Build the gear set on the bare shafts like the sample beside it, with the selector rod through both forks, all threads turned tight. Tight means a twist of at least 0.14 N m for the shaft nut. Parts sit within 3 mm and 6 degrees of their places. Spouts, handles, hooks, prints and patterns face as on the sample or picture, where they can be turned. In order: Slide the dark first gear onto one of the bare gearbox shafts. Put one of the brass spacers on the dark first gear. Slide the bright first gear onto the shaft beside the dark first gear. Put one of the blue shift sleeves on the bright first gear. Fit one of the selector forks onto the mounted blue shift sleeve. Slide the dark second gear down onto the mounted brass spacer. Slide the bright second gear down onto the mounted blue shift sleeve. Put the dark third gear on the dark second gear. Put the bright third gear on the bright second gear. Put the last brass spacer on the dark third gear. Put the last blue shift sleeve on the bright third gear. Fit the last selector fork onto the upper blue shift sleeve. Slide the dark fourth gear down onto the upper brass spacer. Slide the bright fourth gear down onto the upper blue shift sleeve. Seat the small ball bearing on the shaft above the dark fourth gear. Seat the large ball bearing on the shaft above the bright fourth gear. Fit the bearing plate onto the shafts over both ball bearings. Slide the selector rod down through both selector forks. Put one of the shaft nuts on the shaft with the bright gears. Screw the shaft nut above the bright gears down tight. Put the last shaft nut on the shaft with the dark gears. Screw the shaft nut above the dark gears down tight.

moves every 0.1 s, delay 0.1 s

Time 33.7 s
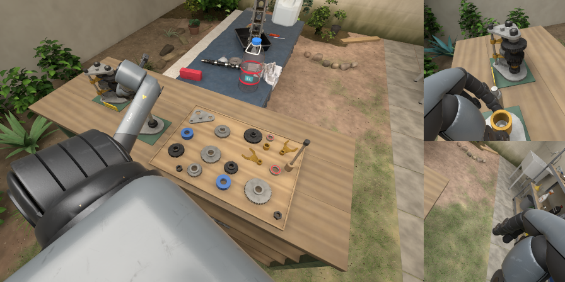C554 R642598246499600500568501573096t517487622i529606623m506607625r482607621e585502163 L425625400520589541595492470011t517472623i525434625m506455563r486457556e425612289 E543554

L500517500t503482494
L500524500
L499536500e502503491
L499544501e502504491
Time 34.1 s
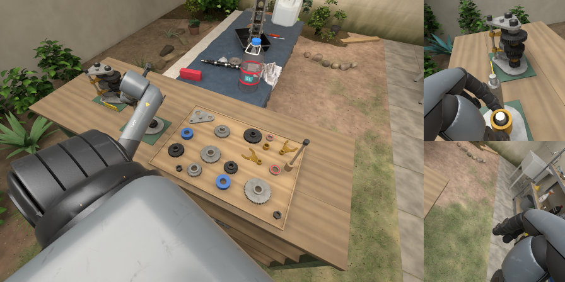C554 R642598246499600500568501573096t517487622i529606623m506607625r482607621e585502163 L425637400520589541595492470012t516473623i525435625m506455563r486457556e426613286 E543554

L498545501e505505492
L499545500e507505494
L500540500e507504497
L500531500t506479494i499516494e505503499
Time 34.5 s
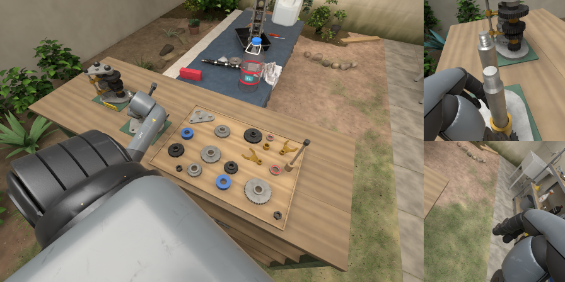C554 R642598246499600500568501573096t517487622i529606623m506607625r482607621e585502163 L425656400520589541595492470012t516474623i525436624m506455563r486457556e429615283 E543554

L499520500
L499513500
L500508500
L500504500t505480495
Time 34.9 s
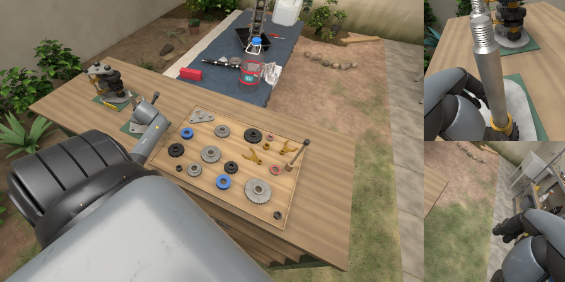C554 R642598246499600500568501573096t517487622i529606623m506607625r482607621e585502163 L425662400520589541595492470012t516474623i525436624m506455563r486457556e430616283 E543554

hold
hold
L499502500t504479494
L499503500
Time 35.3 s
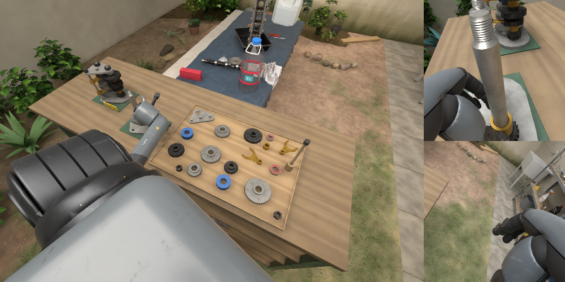C554 R642598246499600500568501573096t517487622i529606623m506607625r482607621e585502163 L425663400520589541595492470012t517474623i525436624m506455563r486457556e430616283 E543554

L500504500
L500506500
L499500500
hold
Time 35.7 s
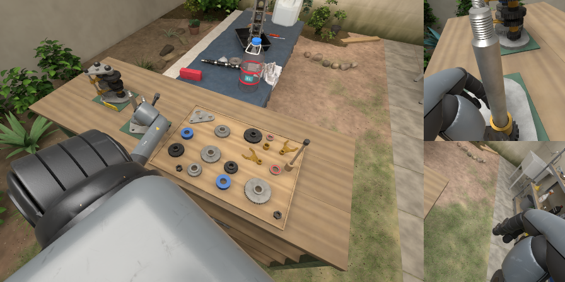C554 R642598246499600500568501573096t517487622i529606623m506607625r482607621e585502163 L425663401520589541595493470012t516474623i525436624m506455563r486457556e431616283 E543554

L500501501
hold
hold
hold
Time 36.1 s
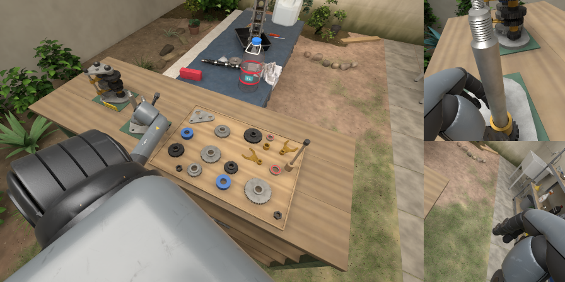C554 R642598246499600500568501573096t517487622i529606623m506607625r482607621e585502163 L425663400520589541595492470012t516474623i525436624m506455563r486457556e431616283 E543554

Lt503486497i499511497
L500500500t501497499i500503499
L500499500t500501500i500499500
Lt500501500i500499500
L500498500t500502500i500498500
L500496500t500502500i500498500
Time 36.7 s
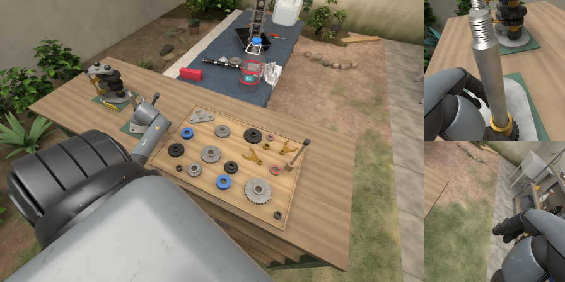C554 R642598246499600500568501573096t517487622i529606623m506607625r482607621e585502163 L425662400520589541595492470015t516476623i525433625m506455563r486457556e431616282 E543554

L499488498t501507500i501493500m500501503r500501503
L498478496m500500506r500502506
L498467495i501494500m500500506r500502507
L499459495t500501500m500500506r500502506e490495499
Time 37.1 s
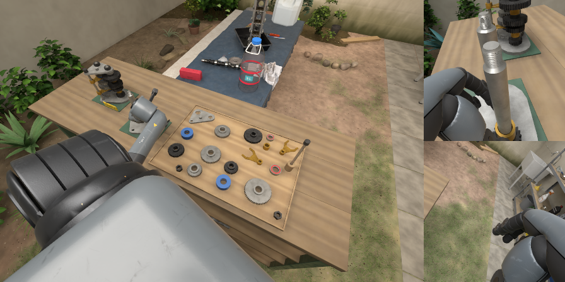C554 R642598246499600499568501573096t517487622i529606623m506607625r482607621e585502163 L424653399520589541595492470025t517482623i526426625m506455568r487459561e429615281 E543554

L499454495m500500505r500501505
L498453495m500501505
L498454496
L499458496r500500501e492494507
